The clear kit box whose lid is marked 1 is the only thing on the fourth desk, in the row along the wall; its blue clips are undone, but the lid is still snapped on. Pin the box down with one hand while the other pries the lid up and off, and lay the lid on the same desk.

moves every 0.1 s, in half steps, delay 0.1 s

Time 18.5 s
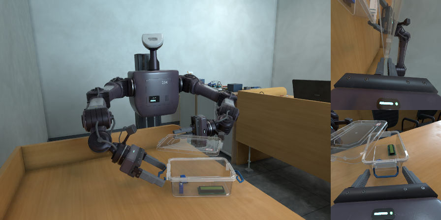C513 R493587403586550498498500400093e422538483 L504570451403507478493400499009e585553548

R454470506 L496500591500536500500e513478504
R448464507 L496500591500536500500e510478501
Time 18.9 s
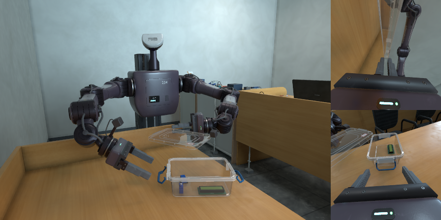C513 R482579403587550498498499400093e415534483 L502570471400507505493400500009e588548550

R473448508e488472504 L498514563507526493500
R487458508e502478502 L496524543514516486500
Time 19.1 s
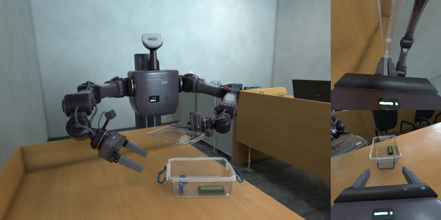C513 R478572403587550498498499400093e413530484 L502572479402511517489401497009e589545549

R497476504e510488499 L495534523520510481500
Re510496501 L495540507521504477500
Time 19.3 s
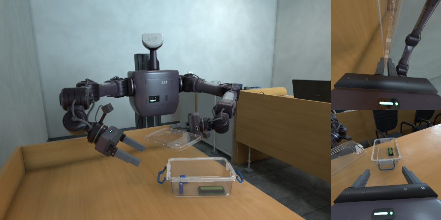C513 R478570403586550498498500400093e413529484 L502577481404516521481402489009e588543548

R501498506 L496538499519500479500
L496532499514500484500
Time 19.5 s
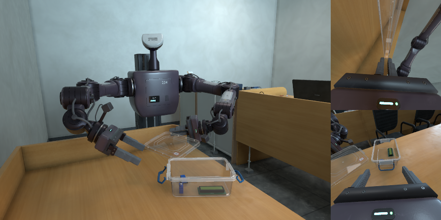C513 R478570403586550498498500400093e412529484 L501580480405521522475404484009e586541545

L498524502507500491500
L500516502
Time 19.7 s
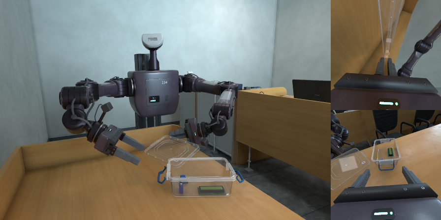C513 R478570403586550498498500400093e412529484 L501583480406524522471406481009e584541544

hold
hold
